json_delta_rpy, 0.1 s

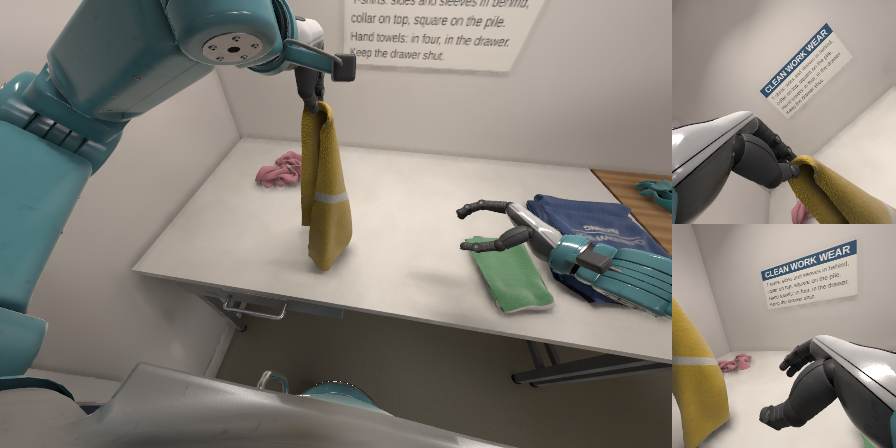R 459 -197 1041, 12 82 -56, 98 0 21, 60, tips 15 9 124, 21 84 125, 4 84 126. L 502 115 1252, 42 0 -91, -91 0 -42, 0, tips 16 -34 125, 22 -49 125, 5 -49 126. Base. Head 10 50. Camera 131 14 1397, 63 11 -77, 18 -98 0

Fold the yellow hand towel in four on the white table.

{}
